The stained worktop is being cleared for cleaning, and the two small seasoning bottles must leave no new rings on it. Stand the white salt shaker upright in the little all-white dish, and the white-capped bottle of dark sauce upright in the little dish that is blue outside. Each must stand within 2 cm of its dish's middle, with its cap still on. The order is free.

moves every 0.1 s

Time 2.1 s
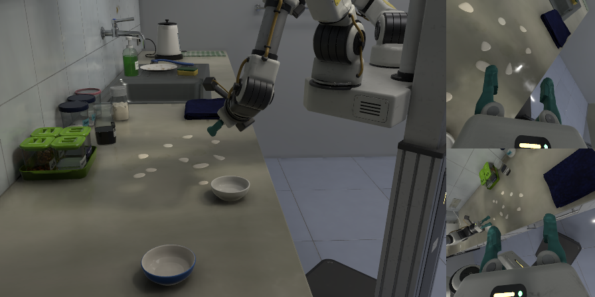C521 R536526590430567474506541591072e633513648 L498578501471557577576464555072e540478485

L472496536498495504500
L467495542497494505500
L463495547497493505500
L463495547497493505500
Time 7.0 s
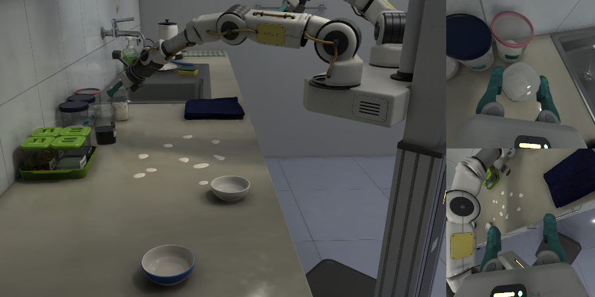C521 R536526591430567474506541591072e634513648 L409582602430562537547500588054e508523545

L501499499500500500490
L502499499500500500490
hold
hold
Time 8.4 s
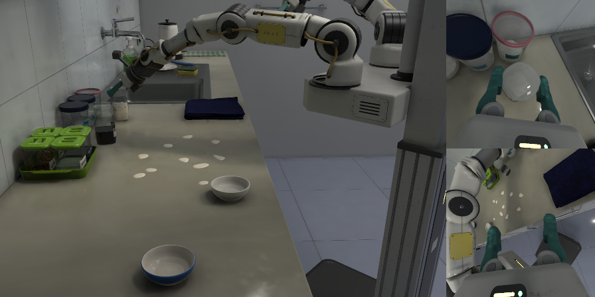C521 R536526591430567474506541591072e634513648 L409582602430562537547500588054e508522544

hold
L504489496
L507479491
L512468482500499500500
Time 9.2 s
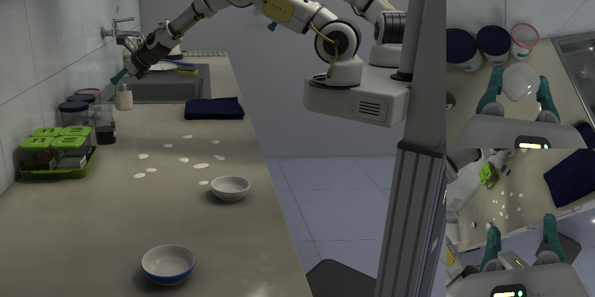C521 R536526591430567474506541591072e634513648 L417568588429561535544500590054e515497539

L529479443500495500500
L529484443500495500500
L530487442500495500500e524469479
L530490442500495499500
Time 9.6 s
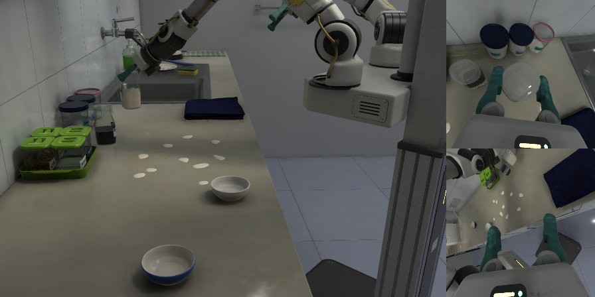C521 R536526591430567474506541591072e633513648 L428562566427561530538500592054e525482534

L530491441500494499500
L530493441500494500500
L531495440500494500500
L531496441500495500500
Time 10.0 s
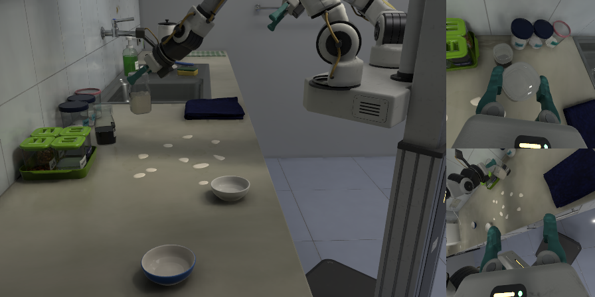C521 R536526591430567474506541591072e633513648 L439560544425561525531500595054e534473525

L530497441499495500500
L531498441500495500500
L531498441500494500500
L532498441500494500500
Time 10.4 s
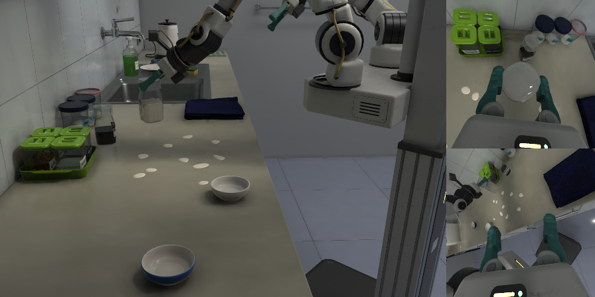C521 R536526591430567474506541591072e633513648 L450559522423561520525500597054e541469518

L532499442500494500500
L533500442500495500500
L534500442500495500500
L535500442500495500500
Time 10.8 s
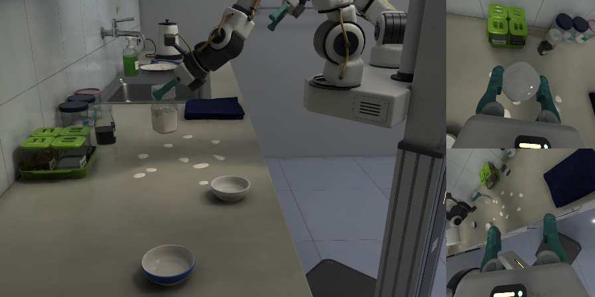C521 R536526591430567474506541591072e633513648 L462560500422561514518500598054e547467513

L536501443500494500500
L537502445500494500500e507499484
L539503446500495500500e505500483
L542505448500495500500e503502483
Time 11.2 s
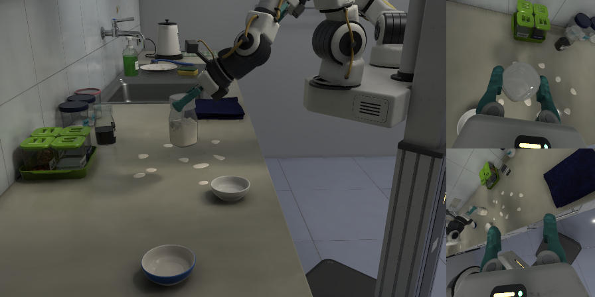C521 R536526591430567474506541591072e633513648 L475561480422561509511500599054e549466508

L545508451500495500500
L547512456500496500500
L547515461499497500500
L541517471
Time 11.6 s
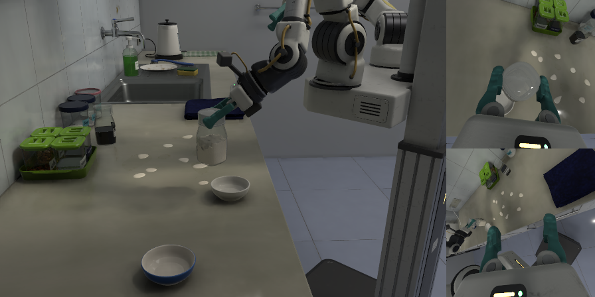C521 R536526591430567474506541591072e633513648 L490564464421561505506500600054e548468501

L532517480500498500500
L518511490
L508505496
hold
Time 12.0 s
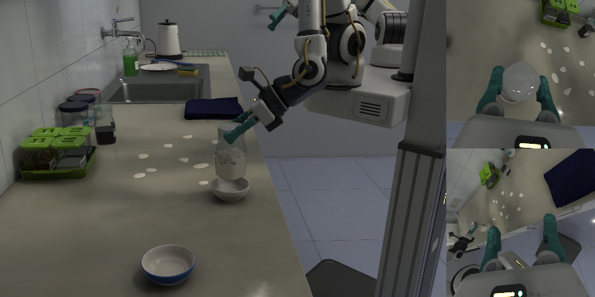C521 R536526590430567474506541591072e633513648 L500570457421561503504500600054e545471495

hold
L501498501
L500503501
L500512501
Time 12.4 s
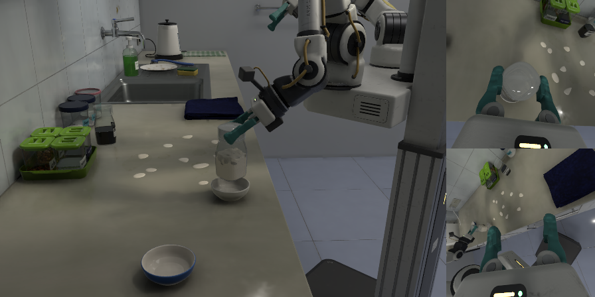C521 R536526590430567474506541591072e633513648 L500570457421561503504500600054e545471495

L499519501
L500520501
L501516501
L502512501
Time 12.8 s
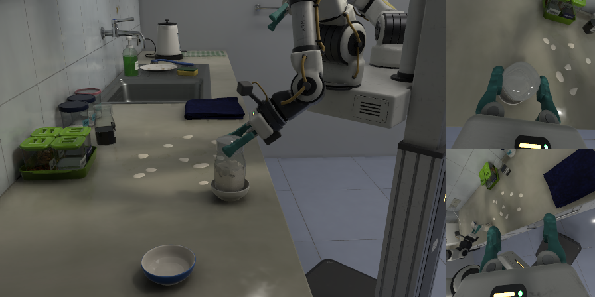C521 R536526590430567474506541591072e633513648 L499578457421561503504500600054e539476491

L502508501500500500518
hold
hold
hold
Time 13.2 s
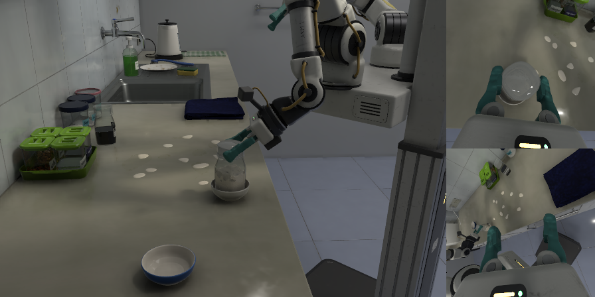C521 R536526590430567474506541591072e633513648 L500580458421561503504500600064e537477489

hold
hold
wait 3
L500499500
L500499501
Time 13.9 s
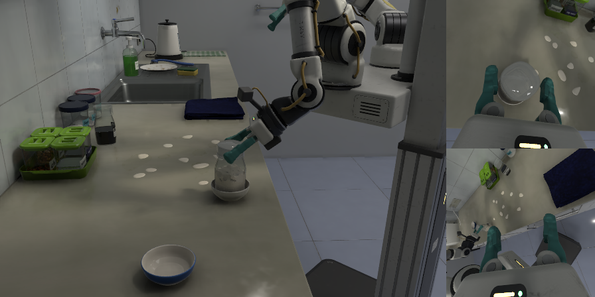C521 R536526590430567474506541591072e633513648 L500580458421561503504500600072e538477490

L500499501
L500499501
hold
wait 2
L499486500500501499500
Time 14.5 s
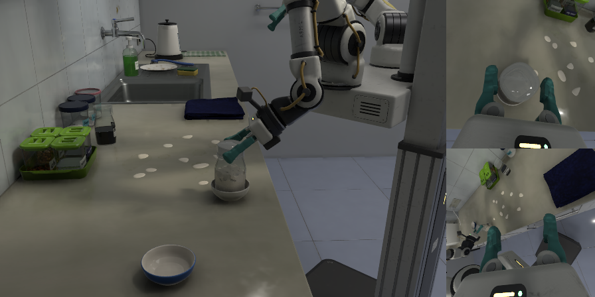C521 R536526590430567474506541591072e633513648 L499580458421561503504500600072e537477490

L494474502
L477472512499502497500
L460480524499502496500
L450488533500502496500
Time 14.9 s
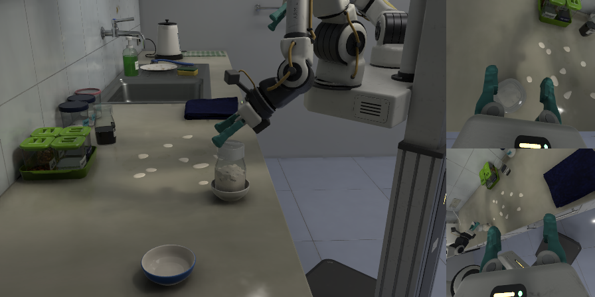C521 R536526590430567475506541591072e633513648 L494573460423563504506500600072e542471498

L449491538500502496500e501494520
L452494542500502496500
L455495545499502497500
L458496547500502497500
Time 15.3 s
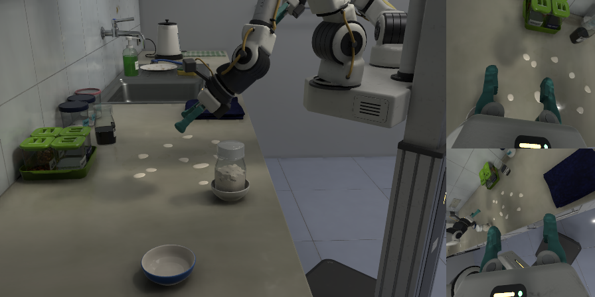C521 R536526590430567475506541591072e633513648 L473570477427568506509500600072e541470505

L459497549500502497500
L459497550500502497500
L460498550499502497500
L461498549499502497500
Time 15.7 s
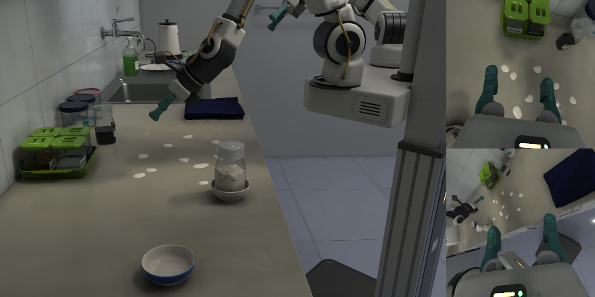C521 R536526591430567475506541591072e633513648 L457569495430571508511500599072e538471512

L461498550500502497500
L461499550500502497500e483511507
L461499549500502497500e481513501
L466500544499502498500e481515488
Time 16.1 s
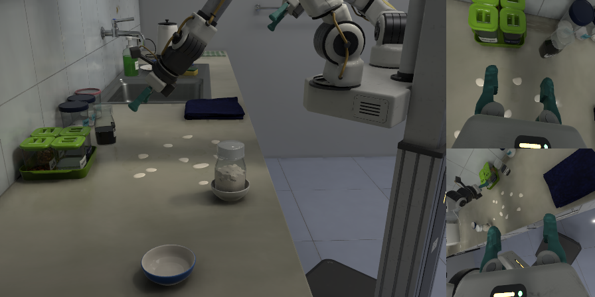C521 R536526591430567475506541591072e633513648 L442569515434574509514500599072e531475515

L470500538e481518471
L471499535500501499500e479522467
L466497537e474528477
L464500540501501498500e471531493
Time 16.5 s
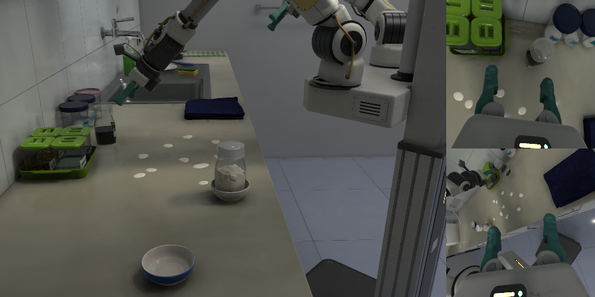C521 R536526590430567475506541591072e634513648 L430570529435576509515501599072e523482505

L467503538e472531504
L474504530e478526508
L486502516
hold
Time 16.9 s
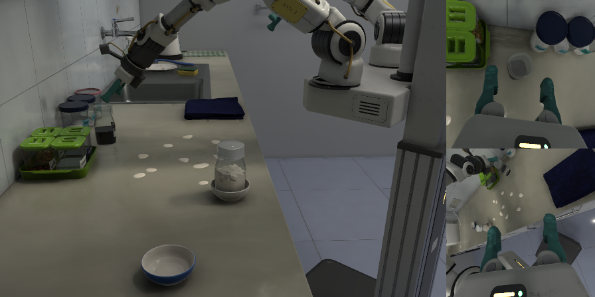C521 R536526591430567474506541591072e633513648 L419571541437577510516500599072e515492507

hold
hold
L500501500
L495510501
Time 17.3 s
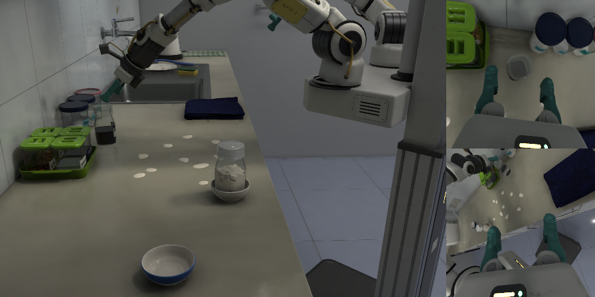C521 R536526591430567474506541591072e633513648 L419571541436576510516500599072e514492507

L489518501
L486522501
L487521501
L489518501
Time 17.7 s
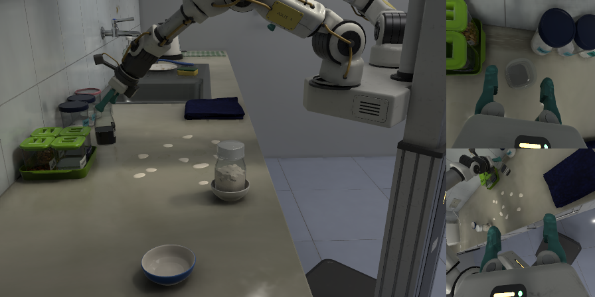C521 R536526591430567474506541591072e633513648 L414579542437577510516500599072e510500509

L491515501
L494509500
hold
hold
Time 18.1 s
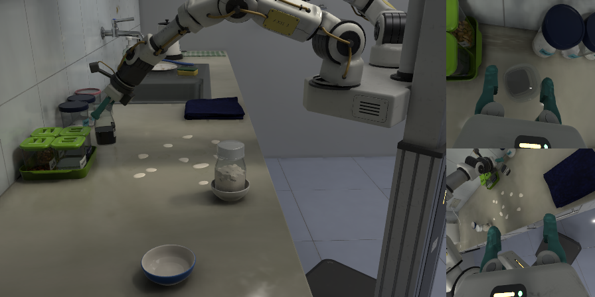C521 R536526591430567474506541591072e633513648 L411583542436577510516500599072e507505509

L502499500500500500460
L502499501500500500460
L502499500500500500460
hold
L501498500
L501498500
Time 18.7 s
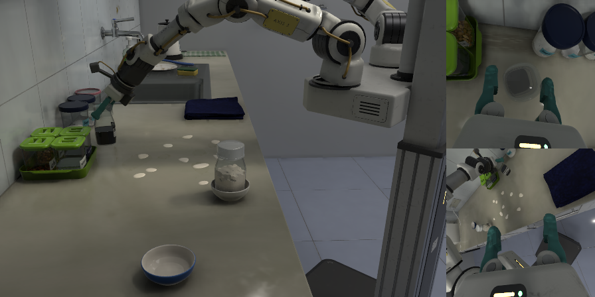C521 R536526591430567474506541591072e633513648 L411583542437577510516500599072e507505510

hold
hold
L502499500500500500460
L501499500500500500490
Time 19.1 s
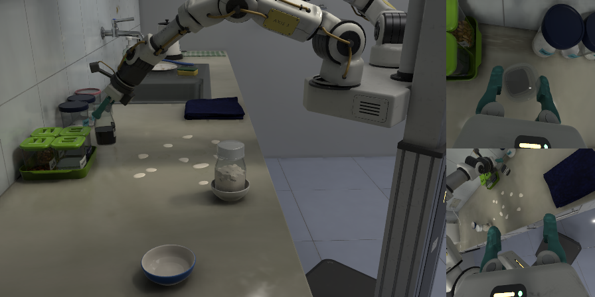C521 R536526591430567474506541591072e633513648 L411583542437577510516500599055e507505509

L501499500500500501490
L501499500500500501490
hold
L501499500500500500500
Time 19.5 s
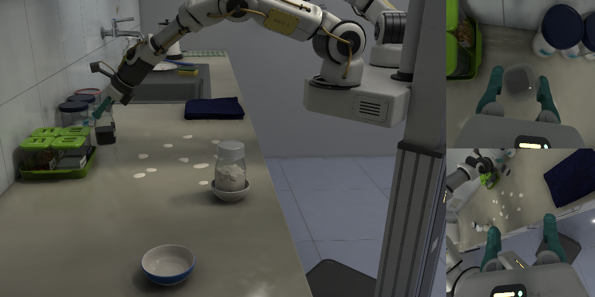C521 R536526591430567474506541591072e633513648 L412583542436576510516500599055e508505510

hold
hold
hold
hold
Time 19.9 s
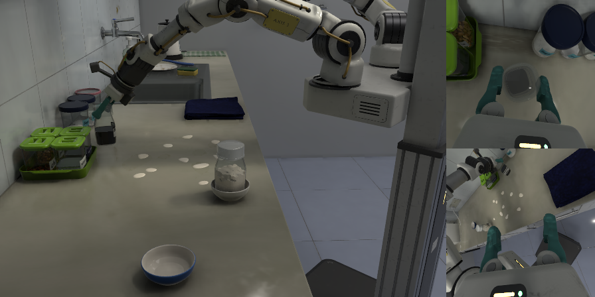C521 R536526591430567474506541591072e633513648 L411583542436576510516500599055e508505510

L504489496
L507479492500499500500
L512470484500498500500
L517468476500496500500
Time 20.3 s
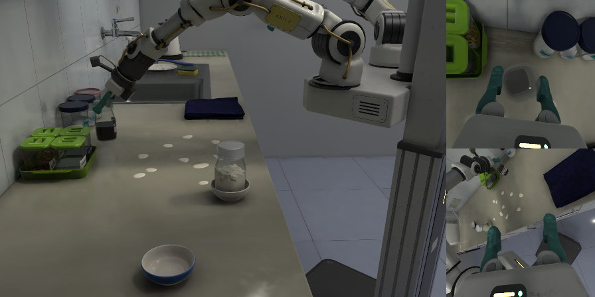C521 R536526591430567474506541591072e633513648 L413578539436576510515500599055e510500508

L522468465500494500500
L525470456500492500500
L527475450500490500500
L528479446500489500500
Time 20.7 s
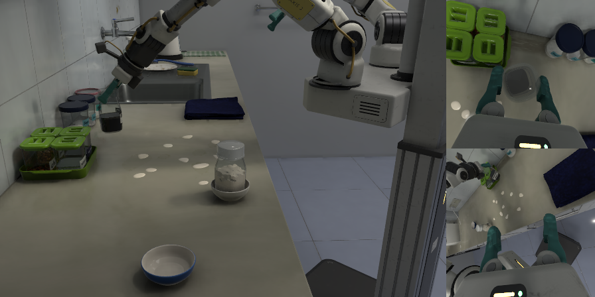C521 R536526591430567474506541591072e633513648 L422567524435576504506500600055e520487502

L528483443500488500500
L528486442500488500500
L527489442500487499500
L526491441500487499500
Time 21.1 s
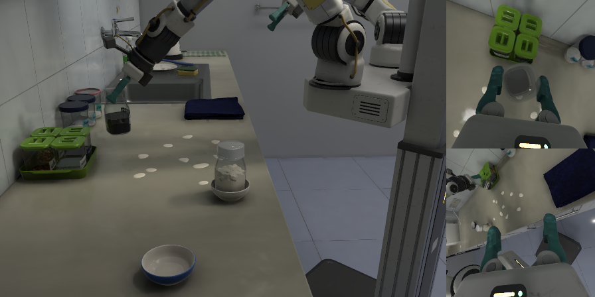C521 R536526591430567474506541591072e633513648 L431562503435576494490500600055e530479498

L525493440500487500500
L525494439499487500500
L525495439499487500500e516495487
L525496440500487500500e515498485
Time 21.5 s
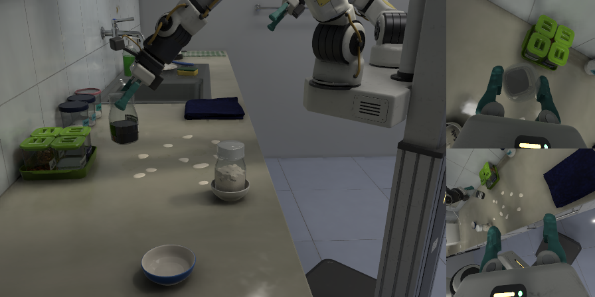C521 R536526591430567474506541591072e633513648 L440561480438576483474500596055e537476494

L524497440500487500500e513500485
L524498441500487500500e511501486
L524499440500486500500e510502485
L524499440500486500500e510504484
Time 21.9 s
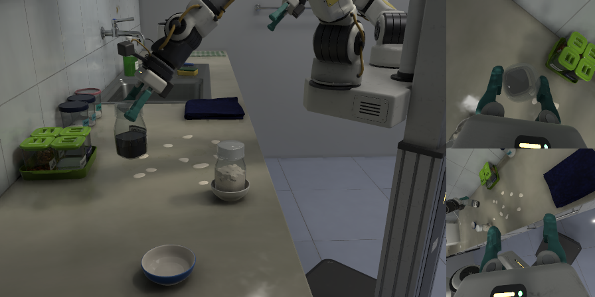C521 R536526591430567474506541591072e633513648 L448560460441577474460500592055e541476488

L524499440499487500500e509506482
L525499440499488500500e509507481
L525500440499488500500
L525500440500487501500
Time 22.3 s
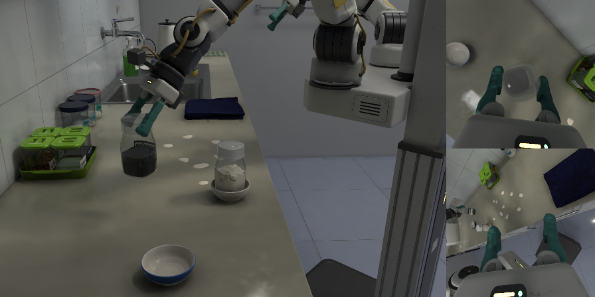C521 R536526590430567474506541591072e633513648 L456561438446577464445500584055e545479481

L524502440500487501500
L524503441500488500500
L524505441500489500500
L523507442499490500500
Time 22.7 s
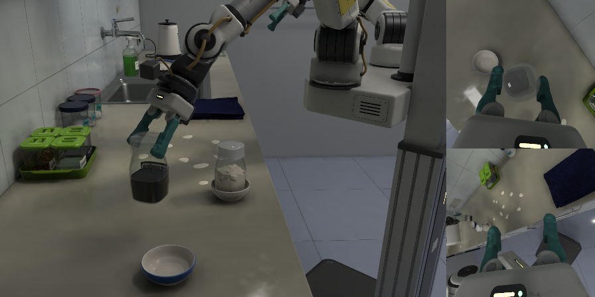C521 R536526590430567474506541591072e634513648 L465563412454577456431500572055e547485472

L523511444499491501500
L521514447499493501500
L518516457499495500500
L513515468499497500500
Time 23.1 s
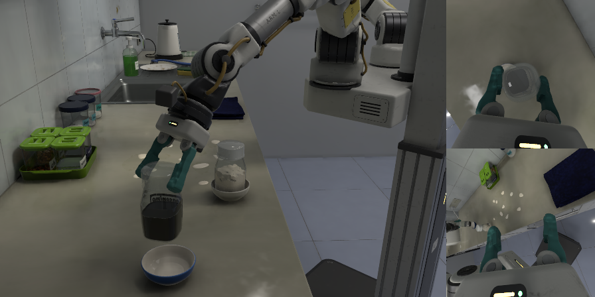C521 R536526590430567474506541591072e634513648 L473568392458577451424500565055e549495463

L507509483
L503503495
hold
L500498502
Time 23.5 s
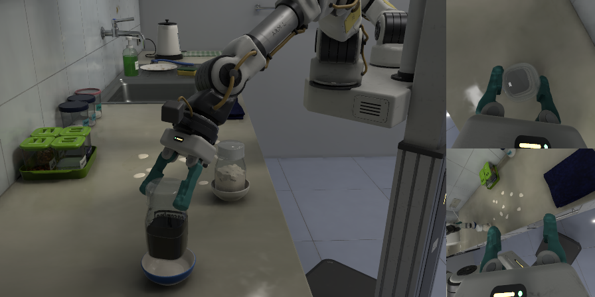C521 R536526590430567474506541591072e634513648 L475571387458576450424500564055e549498461

hold
hold
hold
hold
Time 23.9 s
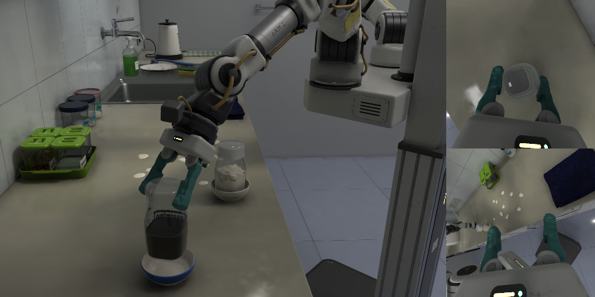C521 R536526590430567475506541591072e634513648 L475571387458576450424500565055e549498461

L500507502
L500516503
L499521503
L501519502
